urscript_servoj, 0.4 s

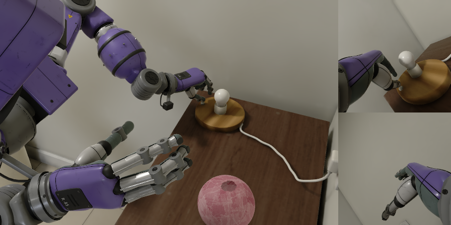R joints 92 21 -31 142 8 -69 118, 465 16 401, 39 91 16, 82 -42 39, 96, tips 15 -12 123, 21 106 124, 4 106 125, -13 107 122. L joints 79 116 -76 132 2 -66 119, 379 581 54, 34 46 -82, -49 -66 -57, 6, tips 15 -32 125, 16 -61 125, 6 -44 75, -10 -40 66. Torso joints 301. Camera 624 -293 730, -30 71 -64, 92 39 1
servoj([1.6042, 0.3614, -0.5486, 2.4802, 0.1469, -1.2090, 2.0631]) # right
rq_move(0) # right
set_thumb([0.015, -0.012, 0.123]) # right
set_index([0.021, 0.106, 0.124]) # right
set_middle([0.004, 0.106, 0.125]) # right
set_ring([-0.013, 0.107, 0.122]) # right
servoj([1.3824, 2.0316, -1.3230, 2.3063, 0.0434, -1.1561, 2.0701]) # left
rq_move(240) # left
set_thumb([0.015, -0.032, 0.125]) # left
set_index([0.016, -0.061, 0.125]) # left
set_middle([0.006, -0.044, 0.075]) # left
set_ring([-0.010, -0.040, 0.066]) # left
set_torso([0.301])

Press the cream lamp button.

servoj([1.3787, 2.0280, -1.3365, 2.3003, 0.0247, -1.1468, 2.0810]) # left
rq_move(241) # left
set_index([0.015, -0.062, 0.126]) # left
set_middle([0.007, -0.044, 0.074]) # left
set_ring([-0.010, -0.040, 0.067]) # left
